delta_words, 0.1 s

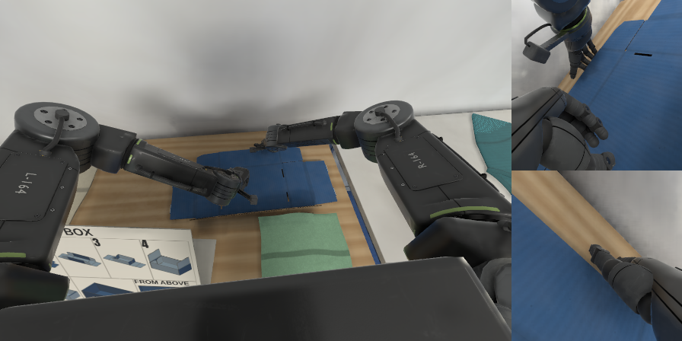R 46 643 477, 2 99 -14, -12 14 98, 0, tips 54 80 67, 19 67 88, 4 71 93, -11 66 89, -27 87 86. L -42 585 306, 0 100 1, -27 1 -96, 13, tips 12 -26 104, 18 -52 105, 4 -52 105, -10 -53 102, -24 -54 92. Base. Head -6 57. Camera 648, 0 84 54, 100 0 0

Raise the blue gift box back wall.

R right 0t500500500i500501500m500500500r500500500l500499501 L left 10 down 23 away 8 tipnear 1 cw 1 open 1t500500500i500500500m500500500r500500500l500501500 B500500500
